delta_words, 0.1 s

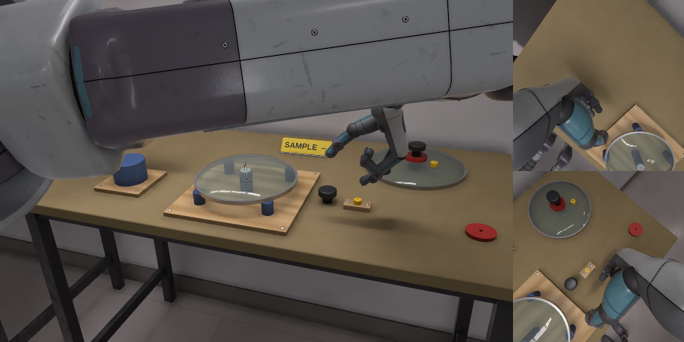R 176 392 845, -65 71 25, 73 68 -4, 50, tips 21 8 153, 21 104 154, 8 54 93. L -269 372 1139, 67 57 -47, 47 -82 -33, 43, tips 21 -27 153, 30 -89 155, 6 -90 154. Camera 525, -2 42 91, 100 5 0

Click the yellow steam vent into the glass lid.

R right 6 down 10 away 8 tipaway 2 ccw 7 tipright 5 close 13t501510489i502490484m500500500 L right 0 tipaway 0 close 1t500500500i500500500m500499500
